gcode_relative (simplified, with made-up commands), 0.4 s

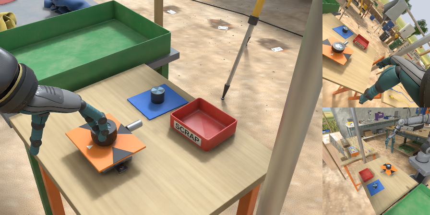R 443 -142 232, 0 0 -100, 100 0 0, 81, tips 13 -10 103, 18 89 104, 3 90 105. Base. Camera 405 -574 616, 32 72 -61, 92 -40 1

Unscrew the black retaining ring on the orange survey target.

G91 G1 X1.1 Y-1.6 Z-1.0 A0.1 B0.1 C0.0 S80.6
M100 (base) 67.0 -49.6 0.0
